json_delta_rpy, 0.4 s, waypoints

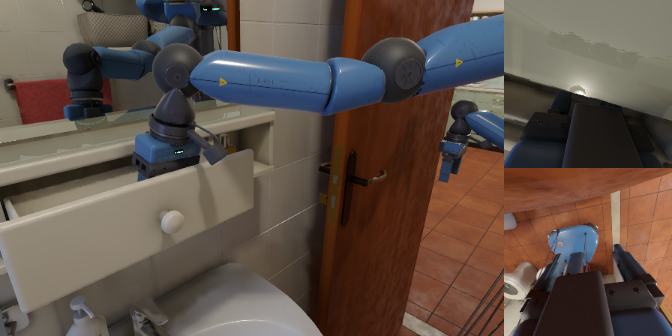R 346 -216 1010, 0 0 -100, 0 -100 0, 94. L 533 781 1192, 22 12 -97, 9 -99 -11, 52. Camera 68 1012 1450, 67 -65 -37, -69 -72 0

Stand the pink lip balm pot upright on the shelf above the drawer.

{"left": {"position": {"x": -0.4, "y": 0.0, "z": 0.4}, "grip": 0.01}}
